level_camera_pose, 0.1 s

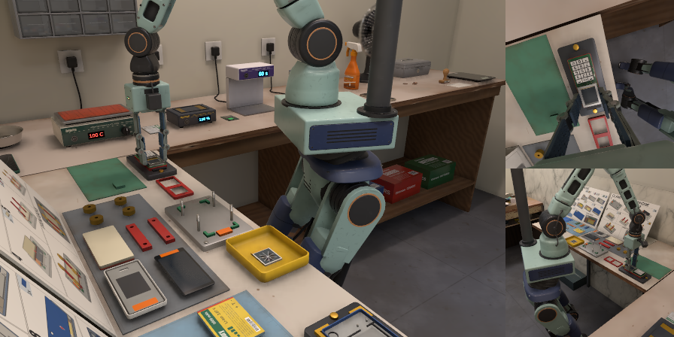R -259 368 1002, -1 100 0, 84 0 55, 40. Base. Camera 414, 0 38 93, 100 0 0
R435592501499600500584500555040 B500500500

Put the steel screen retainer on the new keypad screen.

R435592501499600500584500555055
